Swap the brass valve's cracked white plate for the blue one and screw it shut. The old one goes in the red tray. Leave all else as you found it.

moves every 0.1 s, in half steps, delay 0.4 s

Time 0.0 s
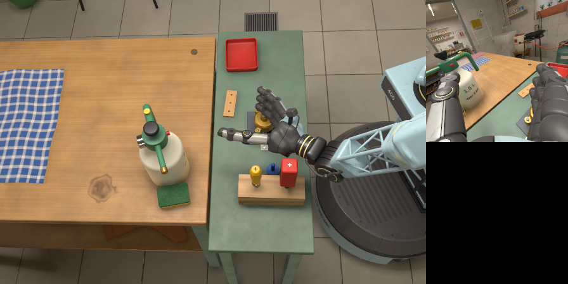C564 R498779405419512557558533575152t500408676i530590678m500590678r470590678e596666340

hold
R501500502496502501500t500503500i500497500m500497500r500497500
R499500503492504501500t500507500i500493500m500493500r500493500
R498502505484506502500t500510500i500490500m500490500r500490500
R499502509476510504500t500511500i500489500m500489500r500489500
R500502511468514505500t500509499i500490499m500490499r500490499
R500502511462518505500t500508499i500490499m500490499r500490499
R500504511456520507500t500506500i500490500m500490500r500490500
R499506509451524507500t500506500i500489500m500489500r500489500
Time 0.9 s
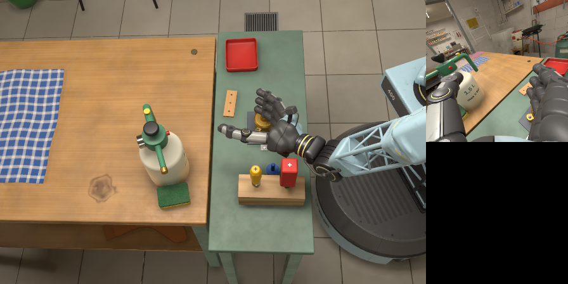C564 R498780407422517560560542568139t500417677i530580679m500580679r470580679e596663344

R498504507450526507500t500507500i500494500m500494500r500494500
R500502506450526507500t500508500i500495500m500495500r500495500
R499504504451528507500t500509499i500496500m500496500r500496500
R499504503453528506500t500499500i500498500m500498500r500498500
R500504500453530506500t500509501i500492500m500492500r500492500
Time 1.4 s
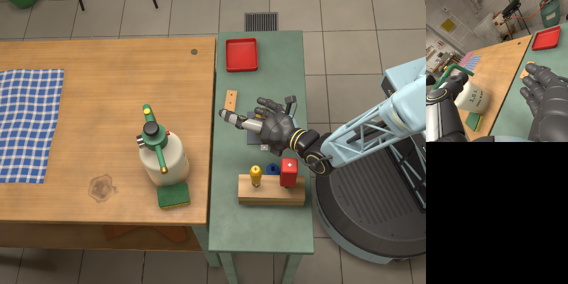C564 R498781409434540563567570525112t500429676i530564678m500564678r470564678e597651359

R501502502453532506500t500499500i500499500m500499500r500499500
R500504500453532506500t500504499
R499506498455534503500t500506499i500499500m500499500r500499500
R501504497455536503500t500502499i500501500m500501500r500501500
R501504497456536503500t500501500i500501500m500501500r500501500
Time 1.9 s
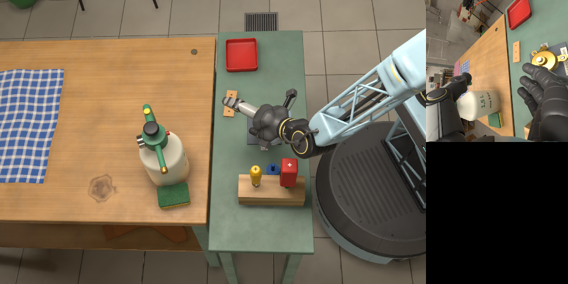C564 R498783410446562558563575479099t500435677i530558678m500558678r470558678e598643375

R501504497458536502500
R501504496458538500500
R502504495460540499500
R502506495459540498500
R502508495461540497500
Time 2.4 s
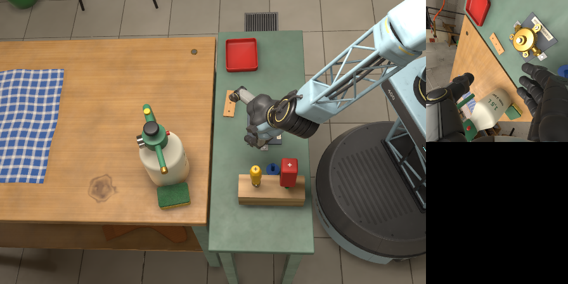C564 R499784408461581544544558432099t500438676i530560678m500560678r470560678e598638388

R502506495461542497500
R504506494462542494500
R504506494463542492500
R504508492462542490500
R506508492462542490500
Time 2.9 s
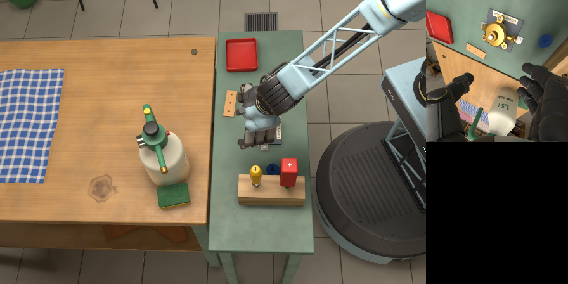C564 R500786406475594523512526404099t500437676i530560678m500560678r470560678e596636400

R506508492464544487500
R507508491465544485500
R507510489465542485500
R509512488467542484500
R509512488466544482500
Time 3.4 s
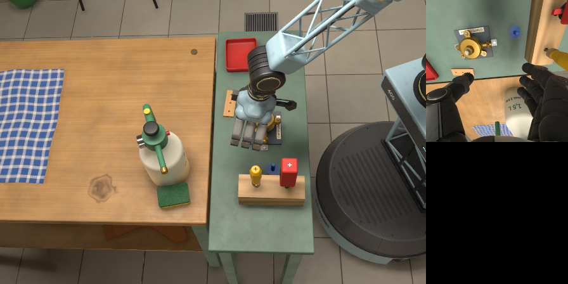C564 R501788403487599497472494404099t500437676i530560678m500560678r470560678e591637409

R509512488467544480500
R509512490467542478500
R511512488467542478500
R512512485469542477500e468516518
R514514485468540475500
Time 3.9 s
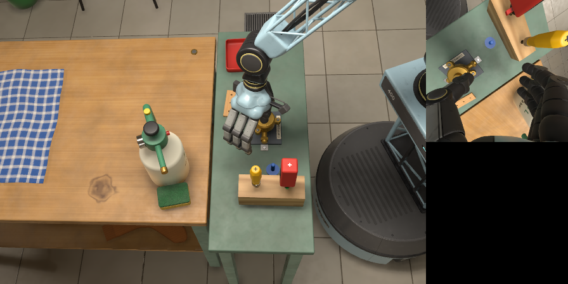C564 R503790399496595470434475429099t500437676i530560678m500560678r470560678e584639416

R514516485468540475500
R512516487468540475500
R514514486470538477500
R514514486472536476500
R514512486476534479500
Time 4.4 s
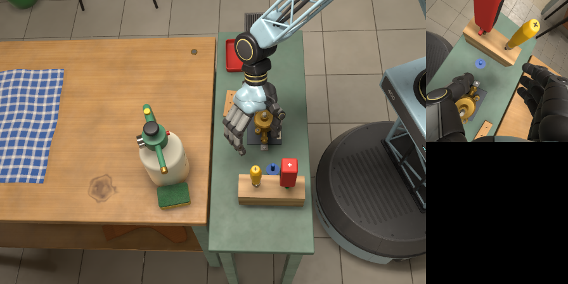C564 R506794395498583445408478469099t500437676i530560678m500560678r470560678e576643422

R515512488479530484500
R514510491483522489500
R508506493488516491500
R505506496494512494500
R505504496495506498500
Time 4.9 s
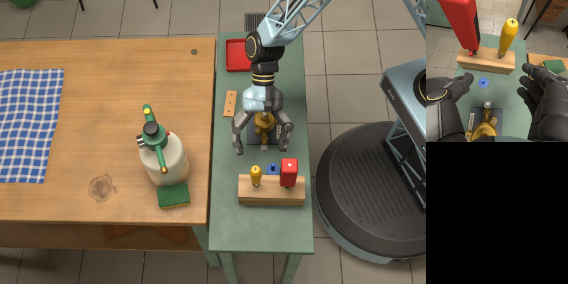C564 R509797391492569428400494505099t500437676i530560678m500560678r470560678e569647428

R504502499497502499500
hold
hold
R502508482
R505516466
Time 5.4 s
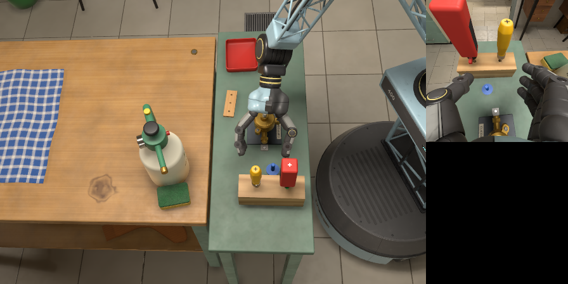C564 R511798390488564424401500515099t500437676i530560678m500560678r470560678e567649430

R503518461
R501512468
R500508475
R498506477
R498506477
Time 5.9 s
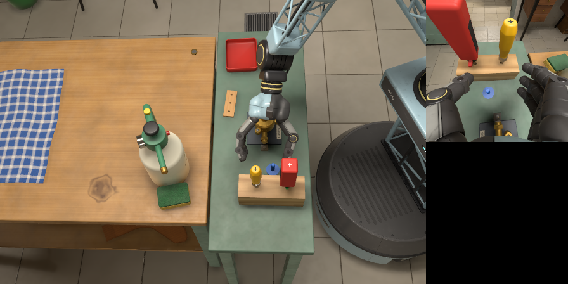C564 R512801384489564424401500515099t500437676i530560678m500560678r470560678e565650428

R499504479
R500502487
hold
R500500500
hold
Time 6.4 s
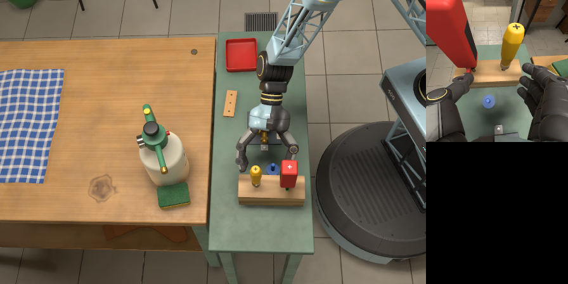C564 R511802377489564424401500515099t500437676i530560678m500560678r470560678e563651426

hold
hold
R501496521t500504500i500496500m500496500r500496500
R506488540496500501500t500505500i500495500m500495500r500495500
R518476540485498501500i500495500m500495500r500495500
R530466525473494503500t500503500i500495500m500495500r500495500
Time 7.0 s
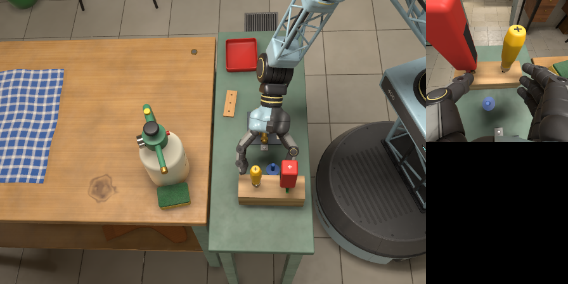C564 R511802377489564424401500515099t500438676i530560678m500560678r470560678e563651426

R539462514467492503500t500502500i500495500m500495500r500495500
R541458507465492504500t500502500i500495500m500495500r500495500
R541456502463492504500t500503500
R539456501465492502500t500503500
R529466503473494501500t500501500e483516525
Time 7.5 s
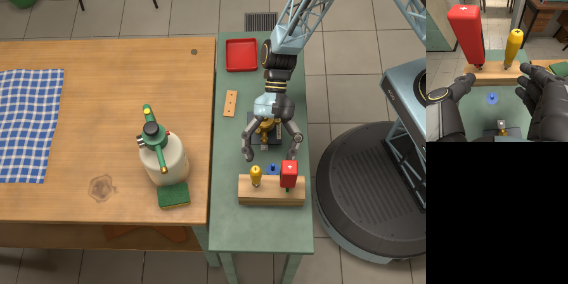C564 R517795385490551415401500511088t500442676i530554678m500554678r470554678e564651435

R520478502481494500500t500505500i500497500m500497500r500497500e486514514
R512488498487496500500t500501500i500499500m500499500r500499500
R506492500t500502500i500499500m500499500r500499500
Rt500501500i500501500m500501500r500501500
R502498499497500499500
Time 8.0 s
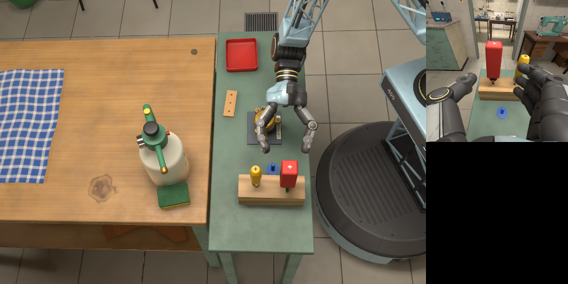C564 R526785385495527404400500505081t500446676i530550678m500550678r470550678e561655443

hold
Rt500501500
hold
hold
hold
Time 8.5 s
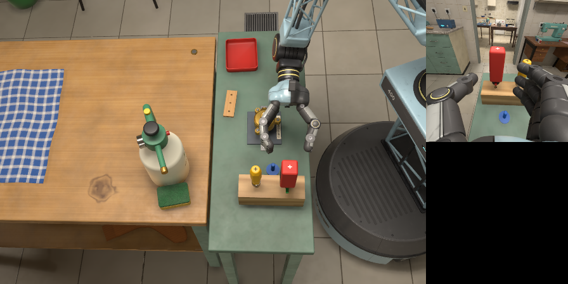C564 R527784385495524403400500505080t500447676i530550678m500550678r470550678e561655444

R500504477t500503500i500496500m500496500r500496500
R498510452t500507500i500493500m500493500r500493500
R496514436t500510500i500490500m500490500r500490500
R496514436501502502500t500512500i500489500m500489500r500489500
R497514444t500512500i500488500m500488500r500488500
R499510454t500512500i500488500m500488500r500488500
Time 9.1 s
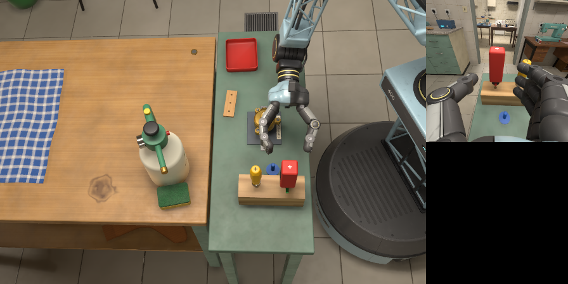C564 R527784382495524403400500505077t500448676i530549678m500549678r470548678e559656442

R500506475t500512500i500488500m500488500r500488500
Rt500512500i500495500m500495500r500495500
Rt500505500i500495500m500495500r500495500
Rt500505498i500497499m500497499r500497499
Rt500515494i500491497m500491497r500491497
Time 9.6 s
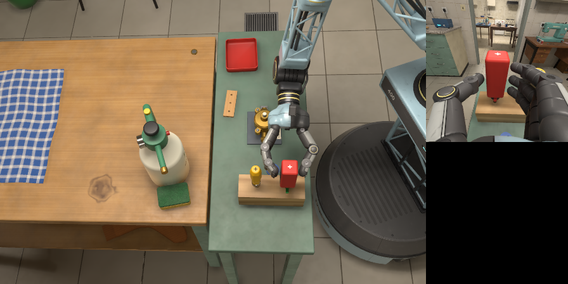C564 R526788367494524403400500506045t500463676i530532678m500532678r470532678e555658437

Rt500525491i500486496m500486496r500486496
Rt500528489i500486495m500485495r500485495
Ri500485496
Rr500485496
Rm500485496
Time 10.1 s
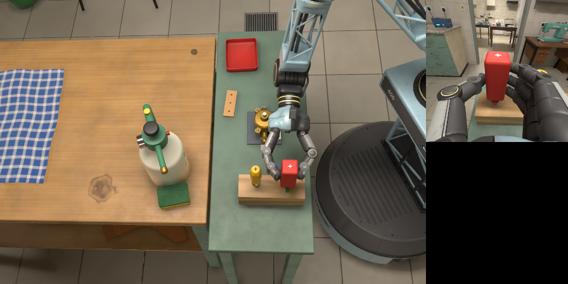C564 R526788367494524403400500506036t500468676i530528678m500528678r470528678e555658437

R500496500
R500494500
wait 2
R500498500
hold
R500494500
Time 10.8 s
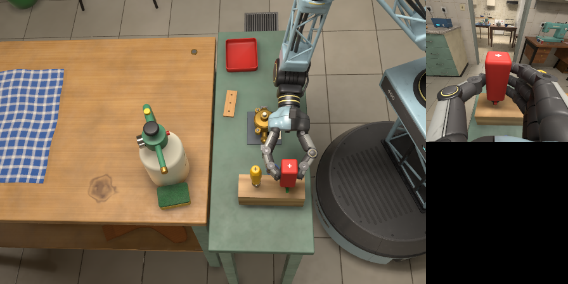C564 R526787367494524403400500506036t500469675i530528678m500528678r470528678e556658437

R500476500
R500452500
R503426501
R499414504
R493414517
R486424537
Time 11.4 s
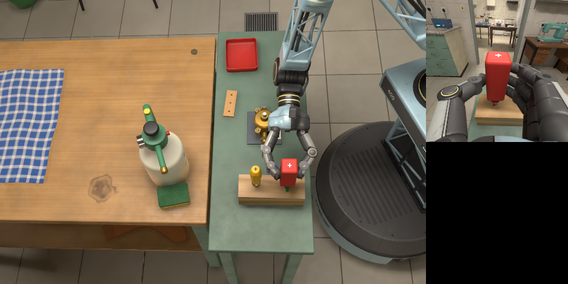C564 R526782367494524403400500506036t500469675i530528678m500528678r470528678e561654436

R475450566497502499500
R466478590
R461492601498502501500
R462492603498502501500
R463490600496502501500
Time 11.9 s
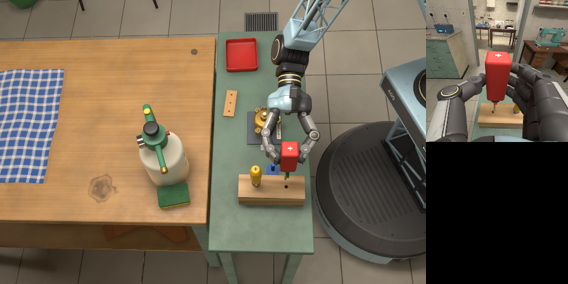C564 R524763373494525403400499506036t500469675i530528678m500528678r470528678e580642435

R461494601
R462504596498504501500
R468512583
R480524552
R491530522
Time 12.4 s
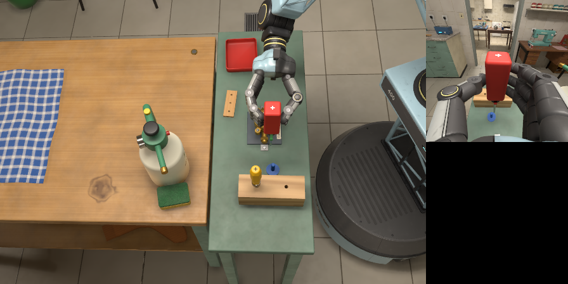C564 R513760400492523403400500509036t500469675i530528678m500528678r470528678e575646445

R497524503e478514504
R500514500
R500508500
hold
hold
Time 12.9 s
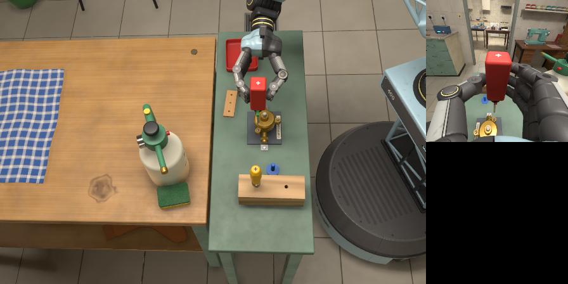C564 R507765415490522403401500510036t500469675i530528678m500528678r470528678e568652452

hold
hold
Rt500526490r500484494
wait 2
R501516502
R501532504
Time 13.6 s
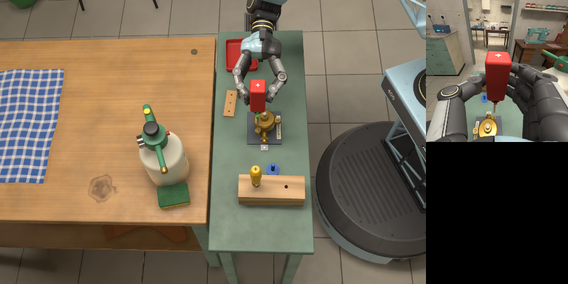C564 R507767415490523403401499510036t500469675i530528678m500528678r470528678e567653452

R499538504
R501532502
R500528500
R500522500
R500514500502500499500
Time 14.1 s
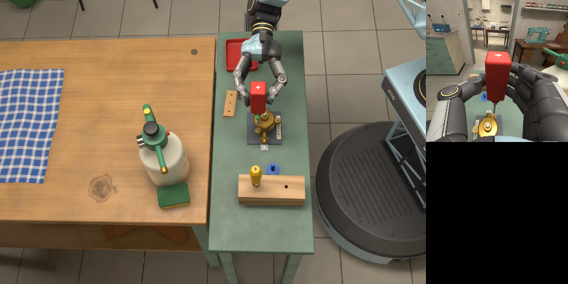C564 R507772416490522403401499510036t500469675i530528678m500528678r470528678e564656454

Rt500527490r500485496
hold
hold
R500512500
hold
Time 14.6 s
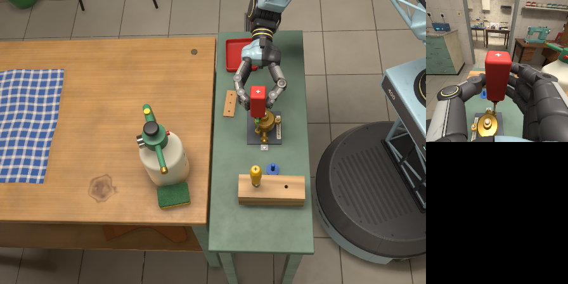C564 R507776416490522403401499510036t500469675i530528678m500528678r470528678e561658456

hold
hold
hold
hold
hold
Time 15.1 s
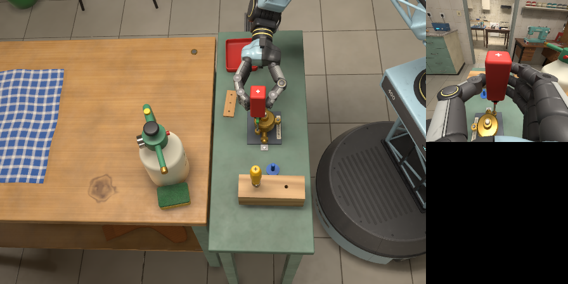C564 R507776416490522403401499510035t500469675i530528678m500528678r470528678e561658456

hold
hold
hold
hold
R500514500
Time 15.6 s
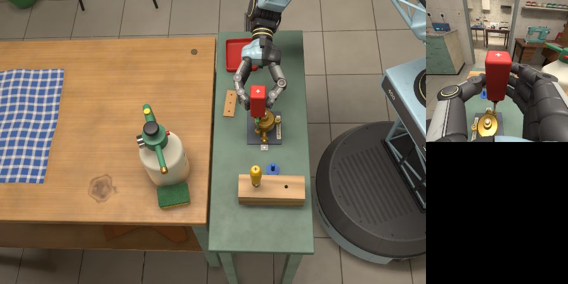C564 R507775416490522403401499510035t500469675i530528678m500528678r470528678e561658456

hold
R499514498
hold
hold
hold
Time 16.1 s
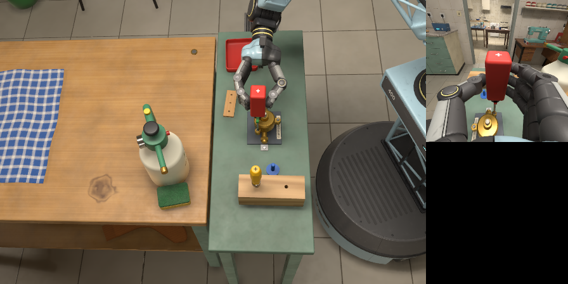C564 R508775416490522403401499510035t500469675i530528678m500528678r470528678e562658456

hold
hold
hold
hold
R500516500
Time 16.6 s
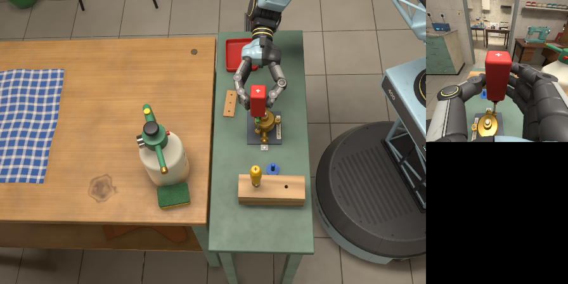C564 R508775416490522403401499510035t500469675i530528678m500528678r470528678e562658455

hold
hold
hold
R499496498
R498478501
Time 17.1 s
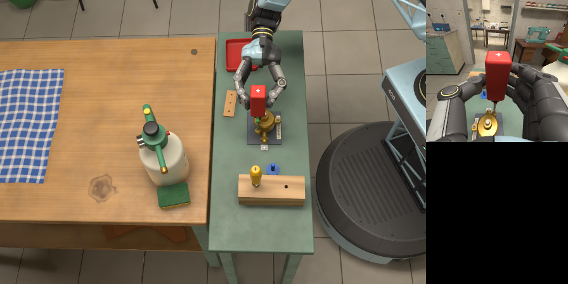C564 R508775416490522403401499510035t500469675i530528678m500528678r470528678e562658455

R495464517
R492460539
R495478563
R503496573
R507506561
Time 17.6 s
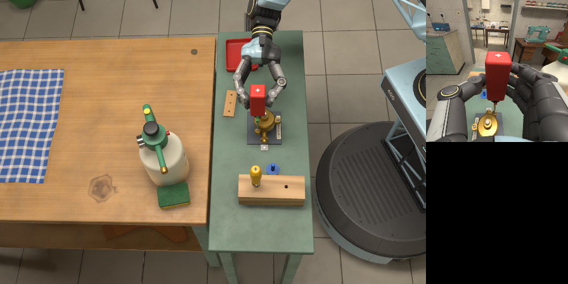C564 R507772416490523403401500510036t500469675i530528678m500528678r470528678e565655454

R509506537
R506504517
R503502509
R502500506
R501500504
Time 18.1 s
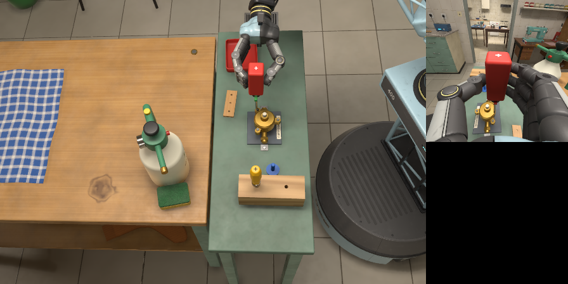C564 R507769432490523403401500510036t500469675i530528678m500528678r470528678e566657460

hold
hold
hold
hold
hold
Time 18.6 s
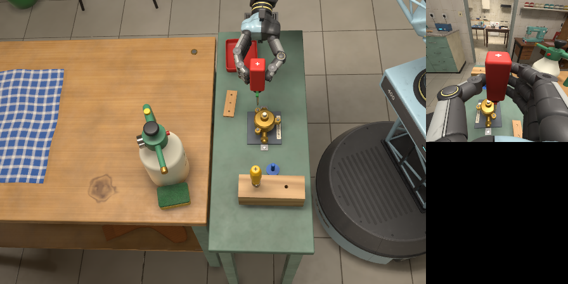C564 R508769434490523403401500510036t500469675i530528678m500528678r470528678e566657461

R502512499
R501526497
R502530499
R500524500498500501500
R502520499
R500518500e485512499
R500516500e488508496
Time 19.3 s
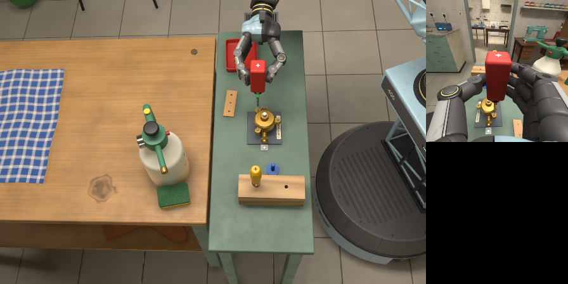C564 R508773434490523403401500510036t500469675i530528678m500528678r470528678e563660463

Re494506500
hold
hold
hold
R499514498
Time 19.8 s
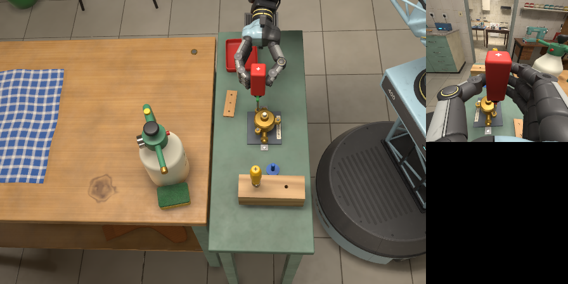C564 R508776434490521403401499510036t500469675i530528678m500528678r470528678e561662463

hold
R499514498
R500514500
hold
hold
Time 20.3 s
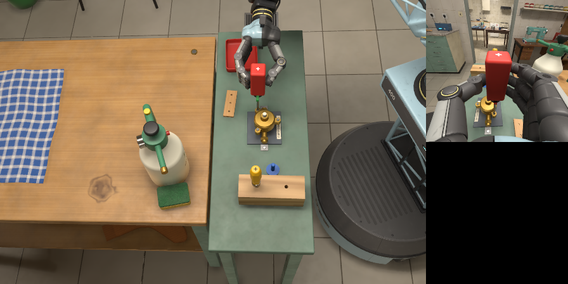C564 R508776434490521403401499510036t500469675i530528678m500528678r470528678e561662463

hold
hold
hold
R499514498
R499512498
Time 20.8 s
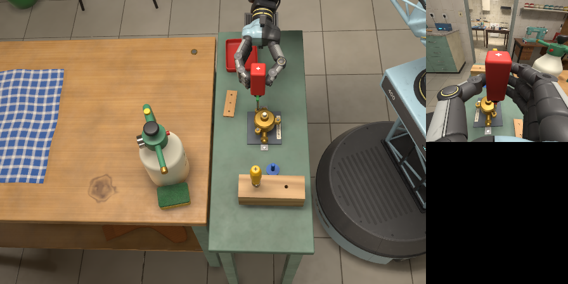C564 R508775434490521403401499510036t500469675i530528678m500528678r470528678e561661463

hold
hold
hold
hold
hold
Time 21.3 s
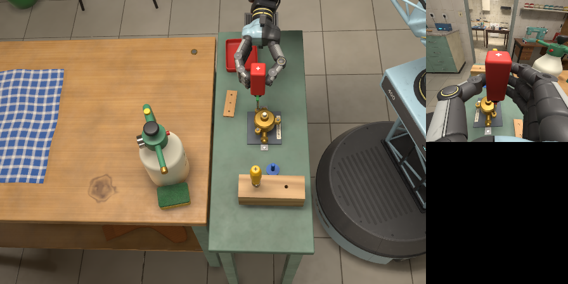C564 R508775434490521403401499510036t500469675i530528678m500528678r470528678e561661463

hold
hold
hold
hold
hold
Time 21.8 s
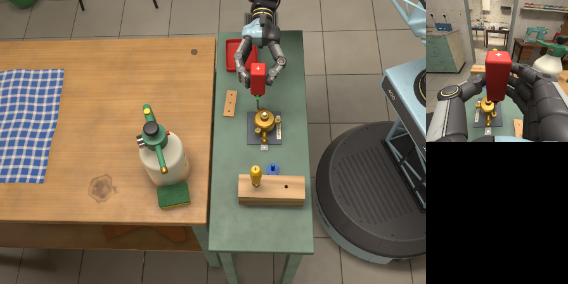C564 R508775434490521403401499510036t500469675i530528678m500528678r470528678e562661463

hold
hold
hold
R500496500
R502478499
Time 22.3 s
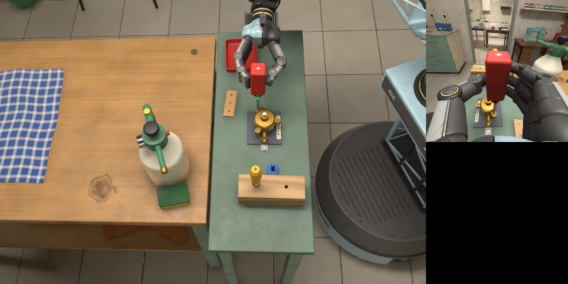C564 R508775434490521403401499510036t500469675i530528678m500528678r470528678e562661463

R519464493
R541460485
R558478473
R561496462
R547506464
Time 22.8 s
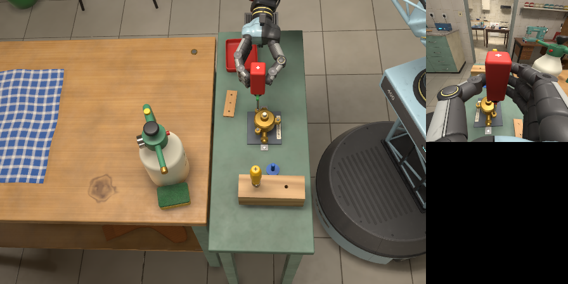C564 R509772434490522403401500510036t500469675i530528678m500528678r470528678e565658461

R527506475
R514504486
R507502491
hold
R501500497
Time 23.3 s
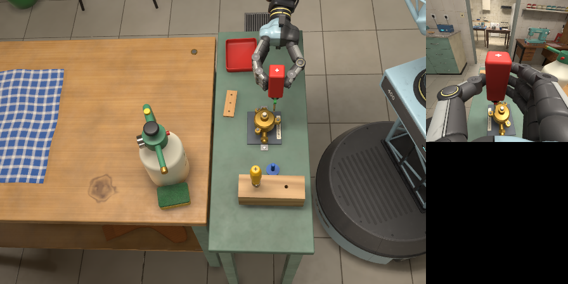C564 R522769426489522403401499511036t500469675i530528678m500528678r470528678e572652458

hold
hold
hold
hold
hold
